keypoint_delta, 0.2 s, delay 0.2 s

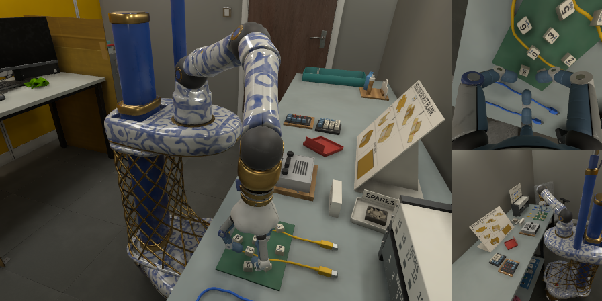R 63 475 424, 0 100 1, 97 0 -26, 34, tips 0 -25 132, 21 12 133, -21 12 133. Base. Camera 521, 1 48 88, 100 -2 0

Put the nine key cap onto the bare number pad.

R497525497498500503505500495t500500500i500500500m500501500 B500500500
